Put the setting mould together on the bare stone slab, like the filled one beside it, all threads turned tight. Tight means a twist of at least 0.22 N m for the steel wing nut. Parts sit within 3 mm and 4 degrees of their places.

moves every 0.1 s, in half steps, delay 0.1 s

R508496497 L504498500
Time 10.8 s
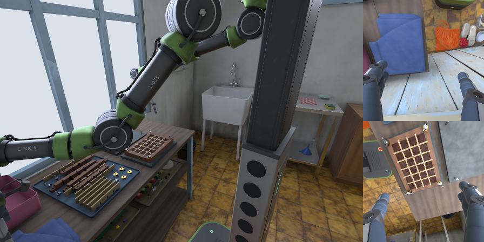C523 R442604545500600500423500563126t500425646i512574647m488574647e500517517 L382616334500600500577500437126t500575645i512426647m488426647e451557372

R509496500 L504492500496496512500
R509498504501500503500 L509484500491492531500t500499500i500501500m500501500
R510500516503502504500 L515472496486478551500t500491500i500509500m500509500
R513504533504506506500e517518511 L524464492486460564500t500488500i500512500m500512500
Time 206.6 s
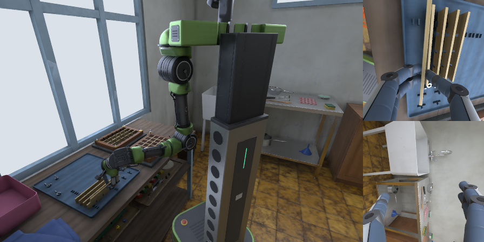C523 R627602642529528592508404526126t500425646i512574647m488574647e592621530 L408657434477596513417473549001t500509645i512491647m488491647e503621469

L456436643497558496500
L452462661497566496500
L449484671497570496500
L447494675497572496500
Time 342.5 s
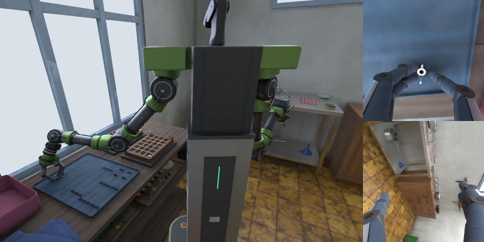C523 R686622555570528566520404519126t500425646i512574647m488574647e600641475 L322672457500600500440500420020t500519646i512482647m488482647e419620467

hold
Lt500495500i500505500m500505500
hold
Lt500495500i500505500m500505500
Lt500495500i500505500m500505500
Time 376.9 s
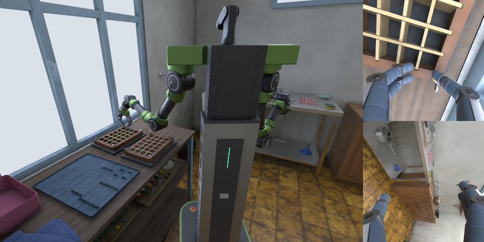C523 R705622588571528565521404519126t500425646i512574647m488574647e618641508 L383658600500600500407500537034t500525645i512473646m488473647e459625536

Lt500509501
Lt500509501
hold
Lt500507501
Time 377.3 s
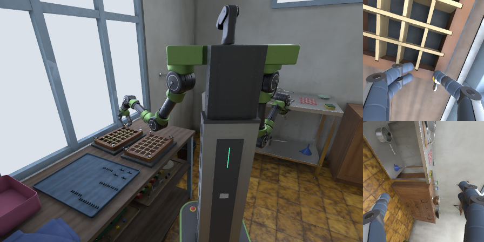C523 R705622588571528565521404519126t500425646i512574647m488574647e618641508 L383658600500600500407500537037t500528645i512473646m488473647e459625536

hold
L496500498
L501494498t500507501
L503488499500498500500
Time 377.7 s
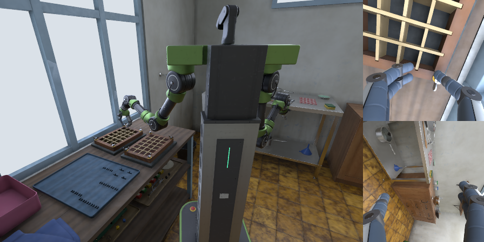C523 R705622588571528565521404519126t500425646i512574647m488574647e618641508 L383658600500600500407500537039t500529645i512473646m488473647e459626536

L502478501500492500500t500506501
L498468504500480500500t500497500i500504500m500505500
L495460506500456500500t500488500
L492460512500430500500i500504500m500505500
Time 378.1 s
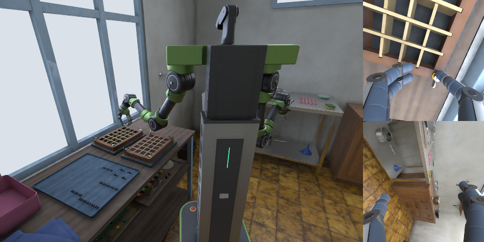C523 R705622588571528565520404519126t500425646i512574647m488574647e618641508 L383654600500600500404500527036t500529646i512475646m488476647e458624538

L488472514500402500500t500493499i500504500m500505500
L485484517500382500500t500496499i500504500m500504500
L484494519502372501500i500501500m500501500
L481498520501370503500t500493498i500503499m500503499
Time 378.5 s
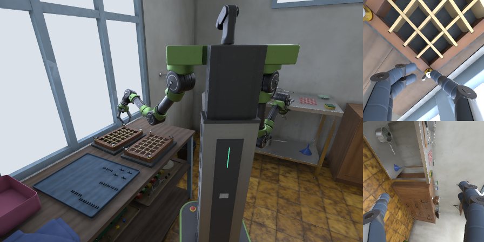C523 R705622588571528565520404519126t500425646i512574647m488574647e618641508 L381651603501600500406501466023t500520645i512479646m488480647e453615547

L483502516499382502500t500499500i500502500m500501500
L487504514499398502500t500496499i500504499m500505499
L491506509499428502500t500503501i500501501m500500501
L494506504499454502500
